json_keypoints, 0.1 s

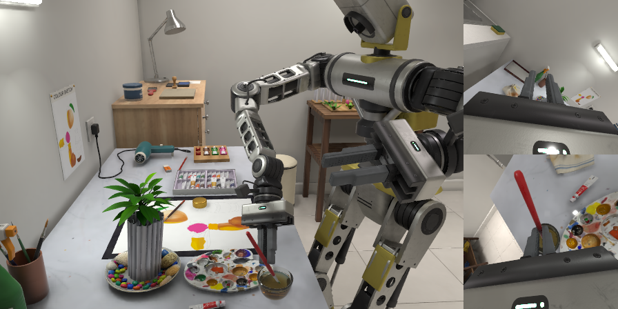R 469 175 92, 32 60 -73, 61 -72 -33, 8. L 497 396 386, 96 -28 -10, -20 -86 47, 22. Base. Camera 812 762 572, -38 -86 -34, -91 40 0
{"right": {"points": [431.4, 103.0, 179.9, 460.9, 185.6, 96.8, 477.9, 165.3, 87.4]}, "left": {"points": [382.1, 428.9, 397.7, 492.6, 377.7, 396.2, 501.0, 413.6, 376.4]}, "base": [0.0, 0.0, 0.000]}

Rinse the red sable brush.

{"right": {"points": [442.6, 96.7, 179.9, 474.4, 176.5, 95.5, 486.6, 161.9, 88.7]}, "left": {"points": [382.2, 429.2, 397.7, 492.7, 378.0, 396.1, 501.2, 413.9, 376.3]}}
